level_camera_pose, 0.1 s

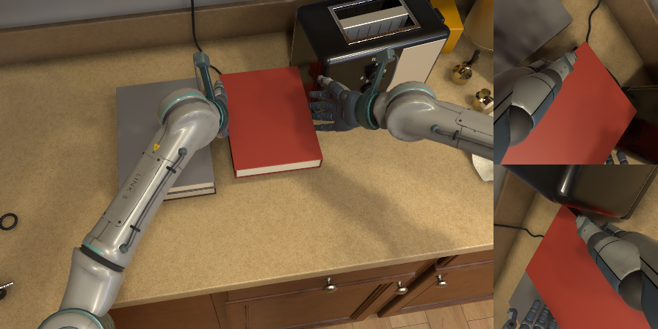R 88 702 528, -98 13 14, 19 80 58, 26, tips 55 104 74, 27 140 92, 5 149 97, -17 142 92, -39 119 82. L 15 706 530, 84 35 43, 52 -74 -42, 26, tips 56 -104 75, 26 -140 92, 5 -150 97, -17 -142 92, -40 -120 81. Camera 888, 0 87 49, 100 0 0
R522675382402513514519580558026t500500500i500500500m500500500r500500500l500500500 L504676383584535543552426458026t500500500i500500500m500500500r500500500l500500500

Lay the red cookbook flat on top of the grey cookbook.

R513673380401505512511581558011t500501500i499500500m501486513r499484514l501491508 L504675382587527542546423456011m500513512r500512512l500512511
